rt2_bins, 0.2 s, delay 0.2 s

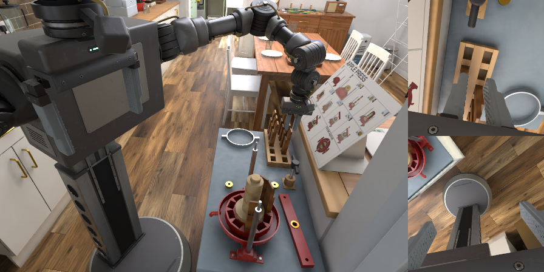R 341 -183 1316, 0 0 -100, 0 -100 0, 110. L 495 504 973, 0 -1 -100, -91 -41 0, 22. Base. Camera 607 -345 1502, -42 68 -60, 85 53 1

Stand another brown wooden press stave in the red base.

0 128 128 128 128 128 128 0 127 139 115 128 128 128 203 128 128 128
